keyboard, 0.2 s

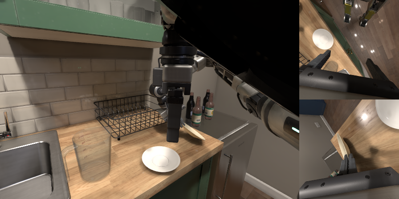R 158 292 614, 58 81 13, -79 59 -16, 2. L 53 129 284, 0 100 0, -15 0 -99, 110. Camera 390, 1 27 96, 100 -2 0

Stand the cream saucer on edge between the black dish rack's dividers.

R> a15 r25 w3 i1 q3 j6 x2
